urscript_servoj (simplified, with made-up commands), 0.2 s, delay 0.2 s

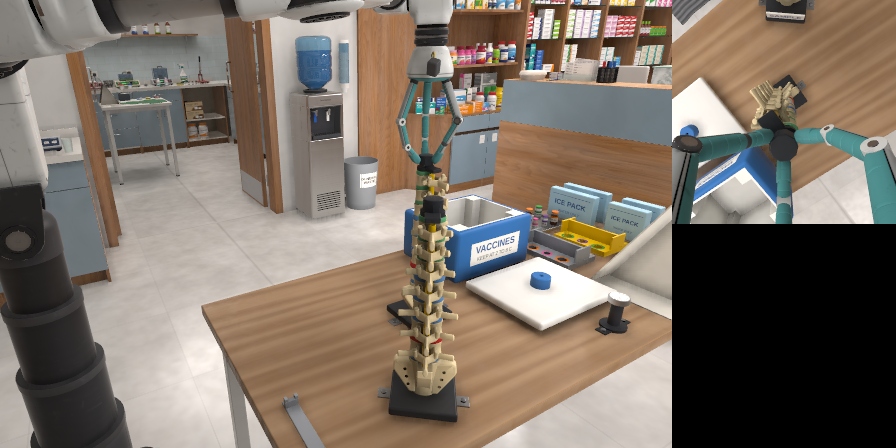R joints 98 29 -95 74 96 -90 -69, 698 -181 359, 0 0 -100, -40 92 0, 25, tips 0 -19 199, 16 10 199, -17 9 200. Torso joints 456. Base. Camera 111 -860 566, 46 81 -36, 87 -50 -3
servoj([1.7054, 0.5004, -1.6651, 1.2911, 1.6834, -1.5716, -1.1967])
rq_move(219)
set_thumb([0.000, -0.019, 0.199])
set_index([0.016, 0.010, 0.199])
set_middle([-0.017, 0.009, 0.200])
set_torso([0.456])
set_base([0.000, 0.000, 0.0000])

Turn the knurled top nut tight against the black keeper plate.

servoj([1.7344, 0.4973, -1.7118, 1.2901, 1.7185, -1.5474, -0.0586])
rq_move(241)
set_thumb([0.000, -0.011, 0.198])
set_index([0.007, 0.006, 0.196])
set_middle([-0.008, 0.003, 0.197])
set_torso([0.455])
